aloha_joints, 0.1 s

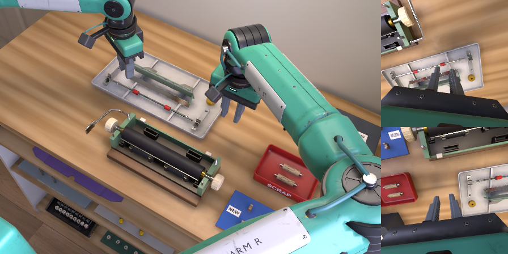R joints 105 38 -109 91 -78 80 -130, 640 -210 108, -1 0 -100, -1 100 0, 22. L joints 90 25 -88 90 90 -92 38, 622 74 108, -1 -1 -100, 44 90 -1, 22. Torso joints 565. Base. Camera 102 -382 812, 52 27 -81, 51 -86 5
[1.572, 0.437, -1.536, 1.565, 1.576, -1.599, 0.670, 0.20, 1.827, 0.655, -1.910, 1.588, -1.362, 1.396, -2.276, 0.20, 0.565, 0.000, 0.000, 0.000]

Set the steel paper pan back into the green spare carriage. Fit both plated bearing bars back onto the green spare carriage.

[1.562, 0.491, -1.532, 1.500, 1.560, -1.599, 0.808, 0.20, 1.793, 0.540, -1.887, 1.493, -1.357, 1.391, -2.253, 0.20, 0.565, 0.000, 0.000, 0.000]
